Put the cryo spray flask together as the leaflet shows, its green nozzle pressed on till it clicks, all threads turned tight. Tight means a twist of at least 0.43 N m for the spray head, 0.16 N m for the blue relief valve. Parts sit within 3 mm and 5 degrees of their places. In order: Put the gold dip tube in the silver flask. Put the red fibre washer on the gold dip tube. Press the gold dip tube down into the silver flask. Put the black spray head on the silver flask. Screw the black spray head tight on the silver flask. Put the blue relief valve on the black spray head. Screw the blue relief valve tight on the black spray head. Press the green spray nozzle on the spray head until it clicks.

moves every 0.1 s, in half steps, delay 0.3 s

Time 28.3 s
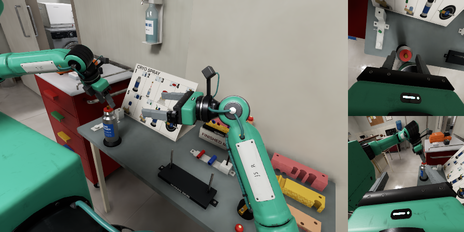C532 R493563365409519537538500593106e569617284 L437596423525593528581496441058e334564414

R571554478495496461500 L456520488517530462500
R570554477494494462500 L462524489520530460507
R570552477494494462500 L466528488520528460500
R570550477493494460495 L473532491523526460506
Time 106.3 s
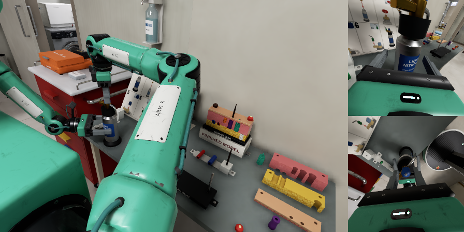C532 R439589421499600501528501404047e507538357 L436623422597508523523501403100e325545407

R550492454538438524507 L472468499521490527492e464450457
R549502452544436522500 L482460513526490541500e501406464
R542508456551436517508 L482460529527494552492e540370470
R533522465555438513500 L483472543526498558500e575358476
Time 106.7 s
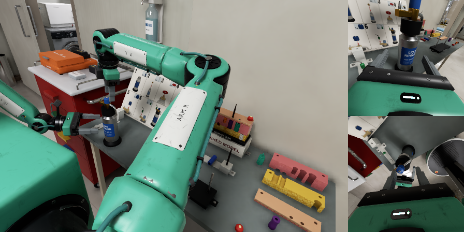C532 R444585416485598516553521418061e523538352 L426620420596514526525507404088e315542399

R527536472558438511507 L490484556523502560492e592374483
R517548482563442507500 L499498561516506561500e581412491
R506552491568448503507 L502508559510510560491e568444501
R496556498572452498500 L500514556506514558500e564464509
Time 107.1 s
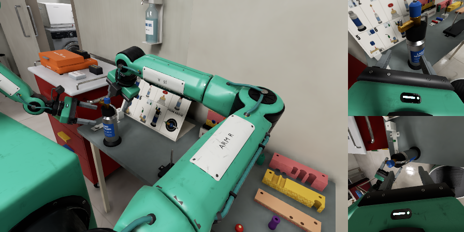C532 R453588408461584538577552464076e550549338 L422613427584542535520534408072e321518392

R494558502575456496507 L502516552504518558492
R492560506579462495500 L504518552498522557500
R490560507580468492507 L505520549492524556492
R486564511580474489500 L499524551490526556500e516566558
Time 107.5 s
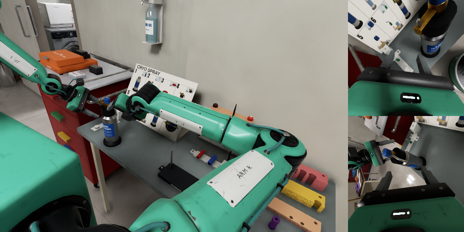C532 R454601407440555558579553532090e565575324 L422615442558575531491544411055e339503392

R484562512578480491503e472648456 L499526551487528552492e546558560
R486556508565488493500e460644455 L499536548483528551500e564562562
R492544506546494495500e461608465 L502542542481526547496e583558560
R495522504525498496500e475558481 L498544527483522538500
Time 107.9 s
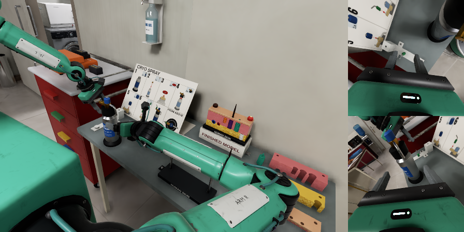C532 R451613409430526566571523566100e565594317 L422620452532593518462530412039e340512399

R498506501e491520494 L497538512487516525500
R499498498503500500500e498502501 L496522501494508512500
Re500496503
L500498497501500502500
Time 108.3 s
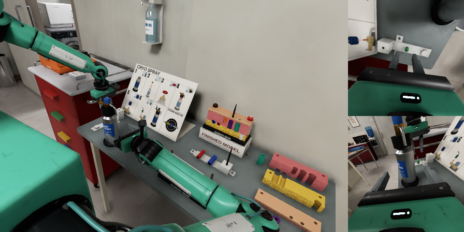C532 R450621410428509568569500573100e558617310 L422629460504600502442503419035e355523411

hold
hold
hold
hold
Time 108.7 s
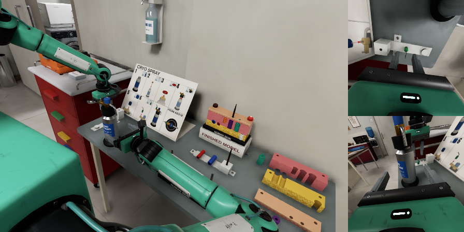C532 R450621410427509568569500573100e558617309 L422631460500600500440500420035e359525413

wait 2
R487498512500502500500 L496518498
R472500529 L495540496
R462502536e459520536 L496550498
R462502536e457520536 L497546500
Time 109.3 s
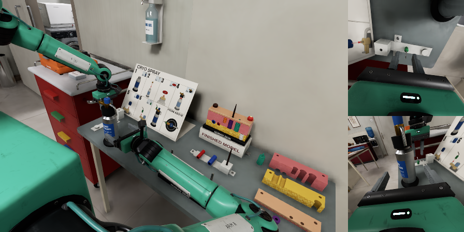C532 R450621411427509568569500573100e558617310 L422631460500600500440500420035e359525413

R463502533 L499534498
R464500532 L499524496
R469500529 L500510497
R476502521e469510521 L500502497
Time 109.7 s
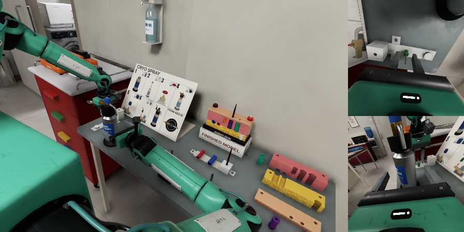C532 R443622418428509569569500572100e550621316 L421640460500600500440500420035e361530415

R487500512e481508512
Re494502505
hold
hold
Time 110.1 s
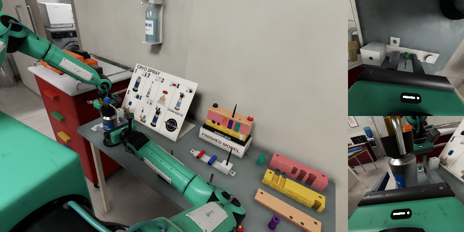C532 R436623424428509569569500572100e542623322 L421644460500600500440500420035e362532416

hold
R500498497500500500460 L500498497500500500465
R500498497500500500460
R500498497500500500460
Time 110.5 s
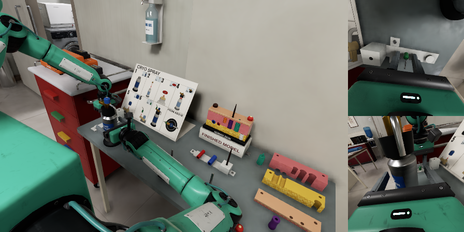C532 R435623425428509569569500572100e541624322 L421644460500600500440500420035e362532416

R500498497500500500460
R500498497500500500490
R500498497500500500490
R500498497500500500490
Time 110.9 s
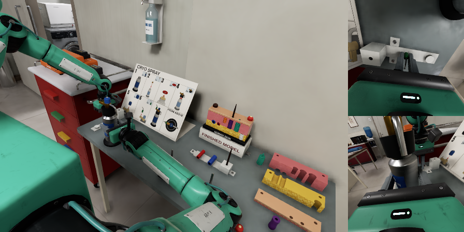C532 R435623425428509569569500572061e541624322 L421644460500600500440500420013e362532416

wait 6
L502496496
hold
hold
L500470497
L502440496
L502414493e473472485
L503400490e464476482
L503394485500498500500e469468479
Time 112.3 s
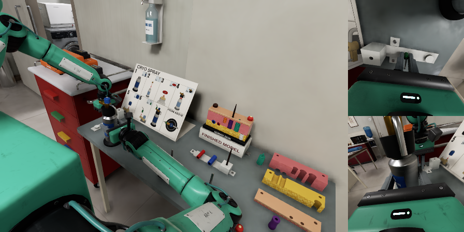C532 R435623425428509569569500572061e541624322 L421640460500600500440500420013e360528414

L506394478500496500500e479458476
L507394470e487454472
L510398460501498502500e479468476
L512404450501496502500e474480479
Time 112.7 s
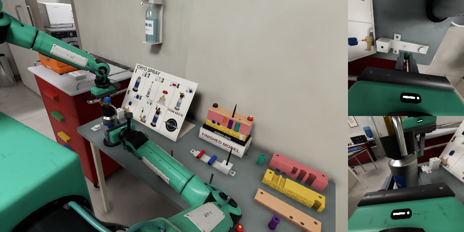C532 R435623425428509569569500572061e541624322 L422622458500600500441500420013e354523411

L514412442
L517422429498498501500e481478479
L518436421498498501500e482488486
L516458425e487490490
